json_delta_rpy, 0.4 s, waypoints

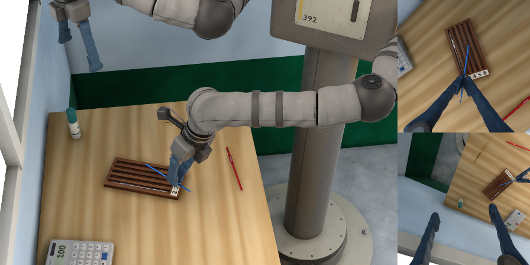R 449 -511 283, 0 0 -100, 45 89 0, 124. L 551 -223 63, 11 -32 -94, -93 30 -21, 0. Camera 1400 248 1244, -62 -30 -73, -41 91 -2

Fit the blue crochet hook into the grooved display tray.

{"right": {"position": {"x": -0.2, "y": -0.2, "z": -0.1}}, "left": {"position": {"x": -17.9, "y": -73.1, "z": -17.5}, "rotation": {"roll": -2.0, "pitch": -10.8, "yaw": 24.5}}}
